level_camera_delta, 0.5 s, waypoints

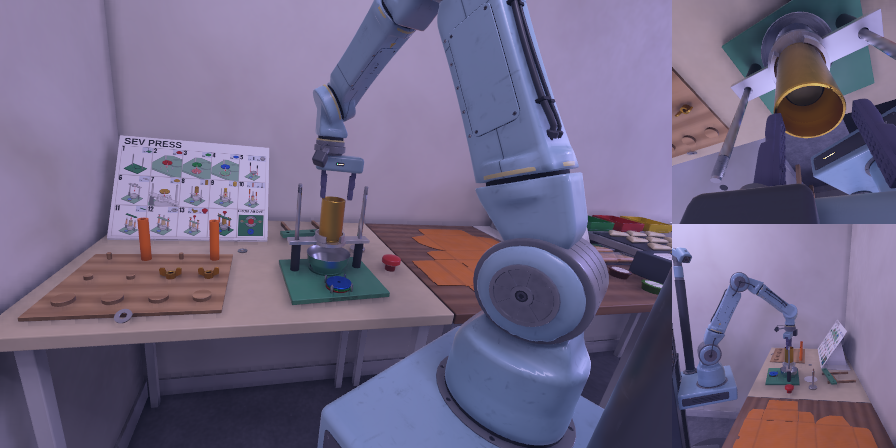R -9 146 701, 0 100 0, 100 0 4, 51. Base. Camera 351, 3 30 95, 99 -10 0

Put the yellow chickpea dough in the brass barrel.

R500500494500475500513 B500500500
